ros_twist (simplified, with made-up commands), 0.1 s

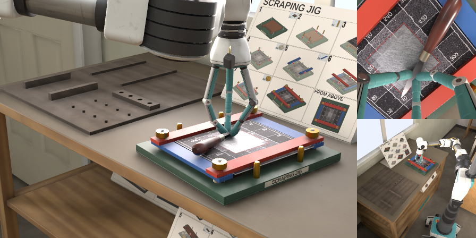R 486 -481 50, -3 -1 -100, 9 100 -1, 4, tips 0 -14 198, 4 3 199, -5 3 199. Base. Camera -528 -984 508, 79 49 -36, 52 -85 0

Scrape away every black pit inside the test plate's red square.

twist: {linear: {x: -0.134, y: -0.238, z: -0.009}, angular: {x: -0.04, y: 0.02, z: -2.18}}
gripper: {position: 0.000}
thumb: {thumb_x: 0.000, thumb_y: 0.000, thumb_z: 0.000}
index: {index_x: 0.000, index_y: 0.000, index_z: 0.000}
middle: {middle_x: 0.000, middle_y: 0.000, middle_z: 0.000}
cmd_vel: {linear: {x: 0.000, y: 0.000}, angular: {z: 0.00}}
